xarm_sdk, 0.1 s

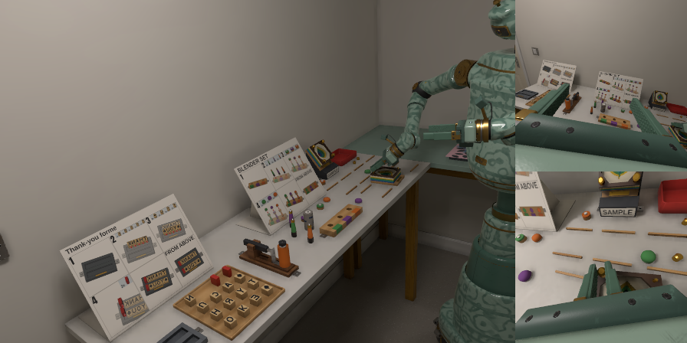R 372 -435 73, 69 -35 -64, -46 -89 0, 15. L 466 193 434, 79 -60 -7, -61 -79 -11, 110. Base. Camera 1123 1280 837, -11 -92 -37, -98 16 -12
right.set_servo_cartesian([372.5, -435.1, 72.5, 179.9, -50.4, -27.0])
right.set_gripper_position(113)
left.set_servo_cartesian([465.8, 192.9, 434.1, -122.0, -82.4, -95.5])
left.set_gripper_position(850)
base.move(0.0, 0.0, 0.0)

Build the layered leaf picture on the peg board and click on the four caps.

right.set_servo_cartesian([371.9, -435.7, 66.2, 179.9, -50.4, -27.0])
right.set_gripper_position(1)
left.set_servo_cartesian([465.7, 192.9, 434.2, -121.8, -82.4, -95.7])
base.move(-0.2, -0.2, 0.0)
